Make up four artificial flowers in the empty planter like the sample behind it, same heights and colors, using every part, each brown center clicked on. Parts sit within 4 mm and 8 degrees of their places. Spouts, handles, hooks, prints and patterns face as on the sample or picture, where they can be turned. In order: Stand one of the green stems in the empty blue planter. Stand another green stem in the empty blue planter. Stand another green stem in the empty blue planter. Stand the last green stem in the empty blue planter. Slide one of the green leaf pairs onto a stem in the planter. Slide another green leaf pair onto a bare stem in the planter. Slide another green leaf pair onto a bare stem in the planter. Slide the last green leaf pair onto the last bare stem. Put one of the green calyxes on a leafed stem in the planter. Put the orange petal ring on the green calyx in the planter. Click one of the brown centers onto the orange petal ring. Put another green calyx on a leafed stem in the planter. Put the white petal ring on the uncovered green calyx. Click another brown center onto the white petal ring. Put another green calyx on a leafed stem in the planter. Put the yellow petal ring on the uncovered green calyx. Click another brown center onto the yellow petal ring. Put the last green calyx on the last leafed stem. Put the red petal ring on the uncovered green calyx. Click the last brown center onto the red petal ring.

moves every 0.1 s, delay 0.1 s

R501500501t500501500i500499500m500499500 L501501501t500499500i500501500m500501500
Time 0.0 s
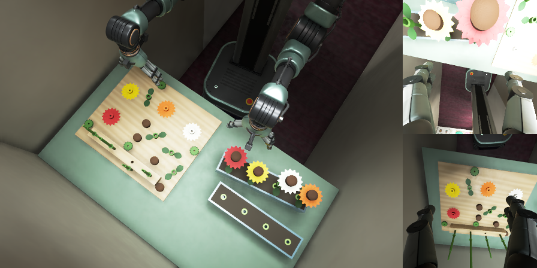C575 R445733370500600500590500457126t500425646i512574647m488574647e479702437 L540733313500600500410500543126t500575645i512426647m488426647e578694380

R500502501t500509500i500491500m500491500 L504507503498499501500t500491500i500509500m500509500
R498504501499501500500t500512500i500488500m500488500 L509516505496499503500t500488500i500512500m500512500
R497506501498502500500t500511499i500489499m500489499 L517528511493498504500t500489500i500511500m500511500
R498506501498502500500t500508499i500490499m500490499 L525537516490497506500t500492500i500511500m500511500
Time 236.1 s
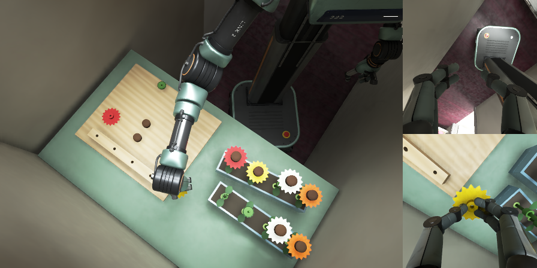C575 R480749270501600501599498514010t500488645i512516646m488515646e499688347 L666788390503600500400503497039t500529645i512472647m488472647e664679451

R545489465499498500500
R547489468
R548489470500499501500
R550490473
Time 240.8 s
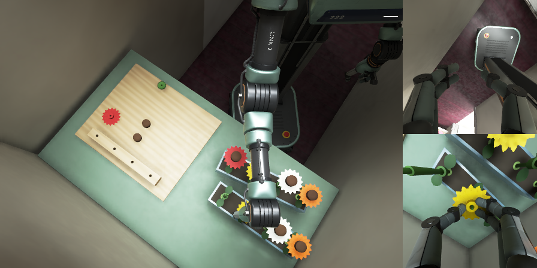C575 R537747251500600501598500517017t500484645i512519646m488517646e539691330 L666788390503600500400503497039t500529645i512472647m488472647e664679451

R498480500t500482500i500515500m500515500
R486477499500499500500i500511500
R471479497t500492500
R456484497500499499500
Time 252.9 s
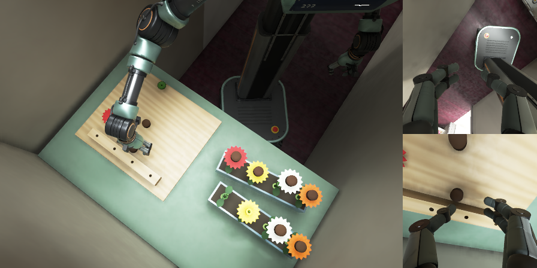C575 R437771310501600495595498470051t500466645i512534647m488534646e468685381 L649788398503600500400503497039t500529645i512472647m488472647e647679459

R487514505500508500500
R493508504500505500500
R497504502
hold
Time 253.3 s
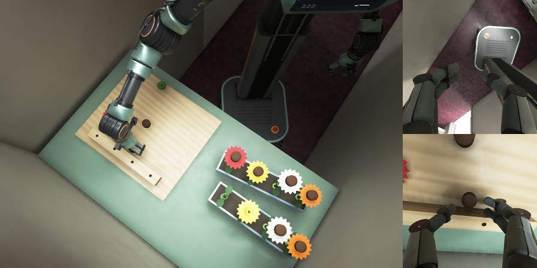C575 R431777313500600495590498457051t500466645i512534647m488534646e469686377 L649788398503600500400503497039t500529645i512472647m488472647e647679459

hold
hold
hold
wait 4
R500509500t500505500i500495500m500495500
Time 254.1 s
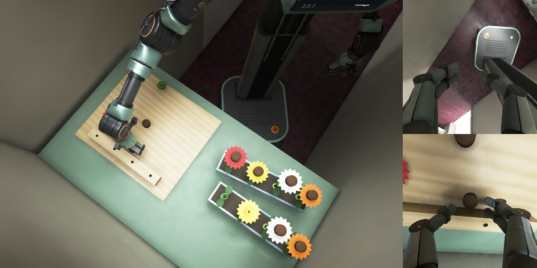C575 R430778313500600495590498457051t500466645i512534647m488534646e469686376 L649788398503600500400503497039t500529645i512472647m488472647e647679459

R500517500
R501517499t500505500i500495500m500495500
R500511499500500501500t500505500i500495500m500495500
R501506500t500505500i500495500m500495500
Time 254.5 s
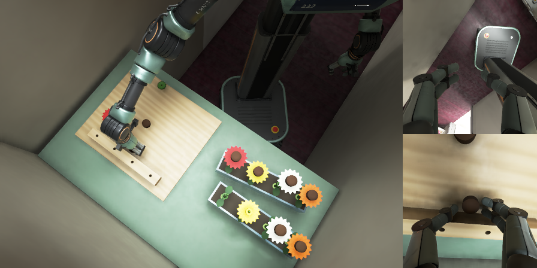C575 R430783313500600495590498457041t500471645i512529647m488529647e472687372 L649788398503600500400503497039t500529645i512472647m488472647e647679459

Rt500505500i500495500m500495500
Rt500505500i500495500m500495500
Rt500505500i500495500m500495500
Rt500505500i500495500m500495500
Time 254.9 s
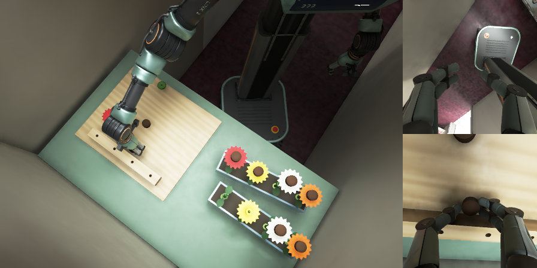C575 R430784313499600495590498457029t500477645i512523647m488523647e473688372 L649788398503600500400503497039t500529645i512472647m488472647e647679459

Rt500501500i500499500m500499500
Rt500504499i500497499m500497499
Rt500507497i500495498m500495498
R500499500t500509497i500494498m500494498
R500490500
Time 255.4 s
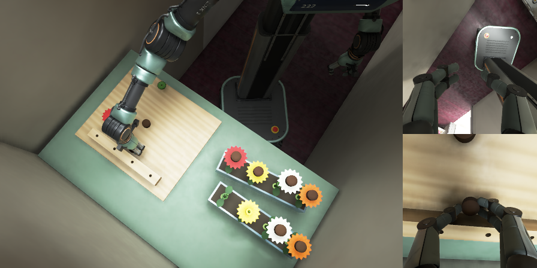C575 R430784313499600495590498457026t500478645i512521647m488522647e473688372 L649788398503600500400503497039t500529645i512472647m488472647e647679459

R501479499t500509497i500493498m500493498
R508471493500499500500
R517466486500497500500
R526467476500495499500
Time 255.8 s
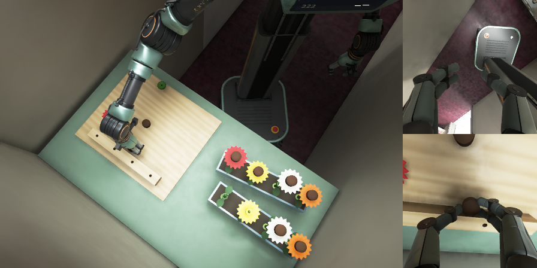C575 R431776312499600495590499457025t500479645i512521647m488521646e469686377 L649788398503600500400503497039t500529645i512472647m488472647e647679459

R532472470500495499500
R536477466501495499500
R537479465501495500500
R537482464500494500500
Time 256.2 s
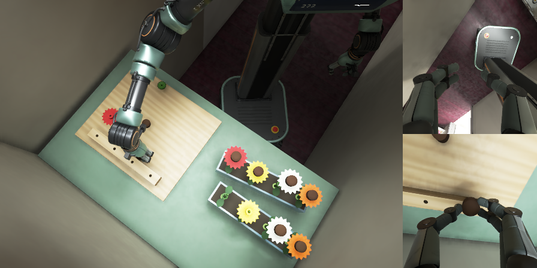C575 R444763300500600495593498464025t500479645i512521647m488521646e470686376 L649788398503600500400503497039t500529645i512472647m488472647e647679459

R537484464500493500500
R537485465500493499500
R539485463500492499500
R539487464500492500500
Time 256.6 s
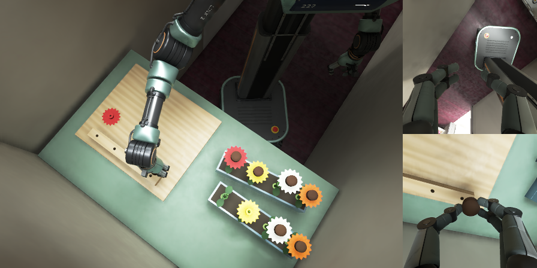C575 R459756285501600495596498472025t500479645i512521647m488521646e479690364 L649788398503600500400503497039t500529645i512472647m488472647e647679459

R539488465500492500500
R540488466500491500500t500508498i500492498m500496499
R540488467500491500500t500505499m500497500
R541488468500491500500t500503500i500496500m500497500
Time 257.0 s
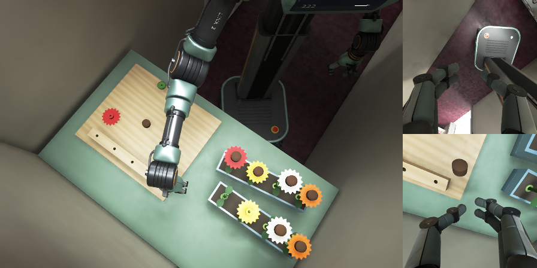C575 R476750270502600496599498485012t500486643i512516645m488515645e492691350 L649788398503600500400503497039t500529645i512472647m488472647e647679459

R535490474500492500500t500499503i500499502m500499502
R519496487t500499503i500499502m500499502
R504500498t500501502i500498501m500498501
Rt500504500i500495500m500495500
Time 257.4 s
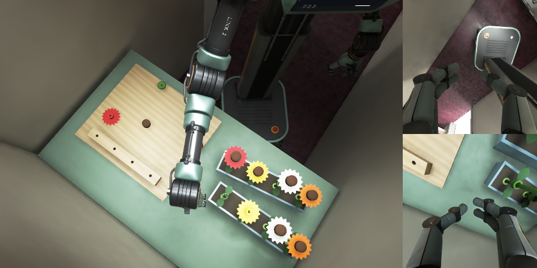C575 R490746260502600496600498495010t500487645i512514646m488514646e502688340 L649788398503600500400503497039t500529645i512472647m488472647e647679459

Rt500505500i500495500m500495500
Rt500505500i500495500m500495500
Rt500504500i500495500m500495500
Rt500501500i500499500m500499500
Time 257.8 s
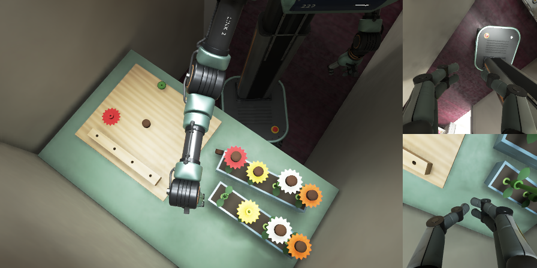C575 R489746260502600496600498495000t500492645i512509647m488509647e502688340 L649788398503600500400503497039t500529645i512472647m488472647e647679459

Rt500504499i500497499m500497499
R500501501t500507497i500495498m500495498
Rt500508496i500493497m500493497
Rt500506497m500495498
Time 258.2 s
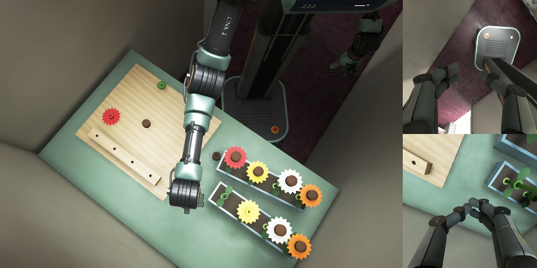C575 R489746260502600496600498495000t500495645i512505646m488506646e502688340 L649788398503600500400503497039t500529645i512472647m488472647e647679459

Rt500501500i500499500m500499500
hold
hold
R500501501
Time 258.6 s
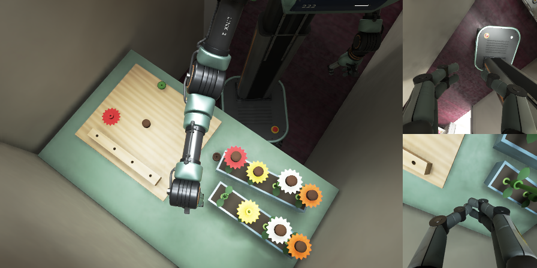C575 R489746260502600496600498495000t500496645i512505646m488505646e502688340 L649788398503600500400503497039t500529645i512472647m488472647e647679459

R501503503500503498500t500499500i500501500m500501500
R502506505500507496500t500488501i500511501m500511501
R503509509500512493500t500478501i500521501m500521501
R505512512500516491500t500477500i500521500m500521500
R505513515500517490500
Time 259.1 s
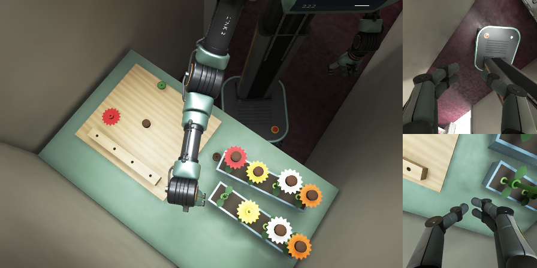C575 R490748262507600496599492485012t500485646i512514647m488515647e500689342 L649788398503600500400503497039t500529645i512472647m488472647e647679459

R505512515501517490500
R504511515502517490500t500498500i500503500
R505512515502517490500
R505512517502517489500
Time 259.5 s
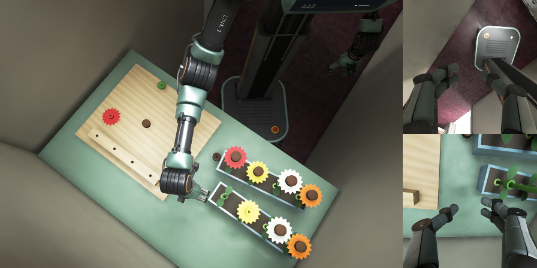C575 R493753268520598494590479461041t500470645i512528647m488528647e496692349 L649788398503600500400503497039t500529645i512472647m488472647e647679459

R505512517503516489500
R504511518504516490500
R505512519504517489500
R505513519503517489500
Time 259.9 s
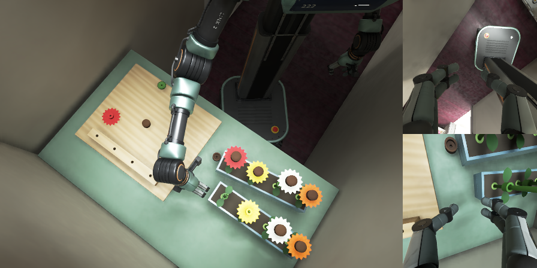C575 R495758275533594492574469440041t500470645i512528647m488529647e492695357 L649788398503600500400503497039t500529645i512472647m488472647e647679459

R505514519503517489500
R506515519503516490500
R507515519503516490500
R508515519503516490500
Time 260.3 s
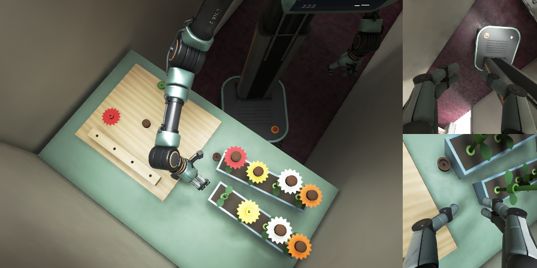C575 R497763282544589487552463423041t500470645i512529647m488529647e488697367 L649788398503600500400503497039t500529645i512472647m488472647e647679459

R509516520503517489500
R509515519502517490500
R510514518502517490500
R510513516502517490500
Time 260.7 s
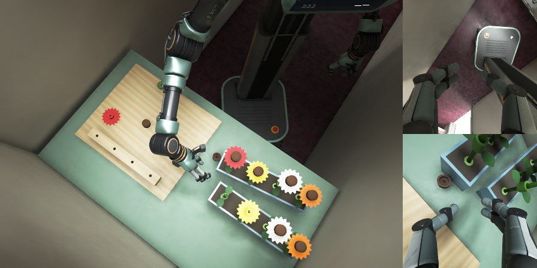C575 R501769290552582478525460412041t500470645i512529647m488529647e485699378 L649788398503600500400503497039t500529645i512472647m488472647e647679459

R510513516503517490500
R510511515503516490500
R510510515503516490500
R510510514503517490500
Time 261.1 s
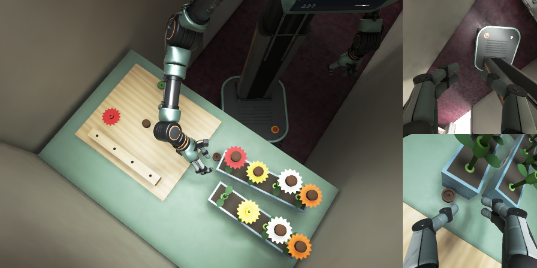C575 R505773297557575468497463407041t500470645i512529647m488529647e485700388 L649788398503600500400503497039t500529645i512472647m488472647e647679459

R510509513504517490500
R509509513504517490500
R509509512504516490500
R509511510504514491500
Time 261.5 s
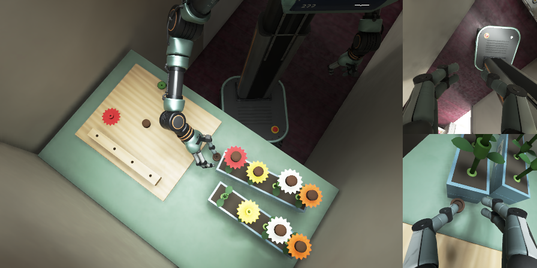C575 R509777302558569457469470410041t500470645i512529647m488529647e486701397 L649788398503600500400503497039t500529645i512472647m488472647e647679459

R510512507504513492500
R510511503503509494500
R508509500502504497500
R505506498
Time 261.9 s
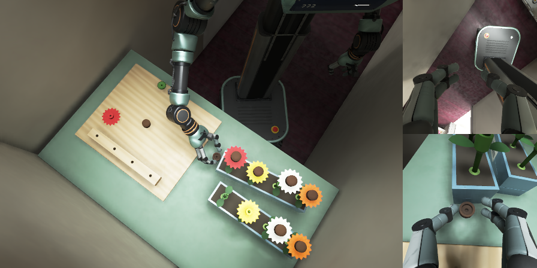C575 R513781305558565450450480416041t500470645i512529647m488529647e490702401 L649788398503600500400503497039t500529645i512472647m488472647e647679459

R502503499
R500501500500500500500
hold
hold
